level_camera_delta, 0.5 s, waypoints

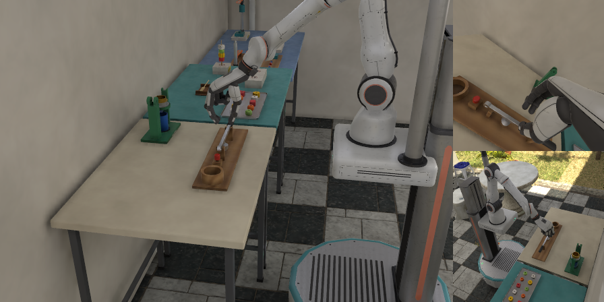R -20 736 1722, -1 100 -5, -99 0 17, 30, tips 21 40 177, 34 92 178, 9 92 178, -14 57 94, -30 56 85. Camera 875, -1 45 89, 100 1 0

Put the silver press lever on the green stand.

R504565498501502499499t500501500i500499500m500500500r500500500l500500500
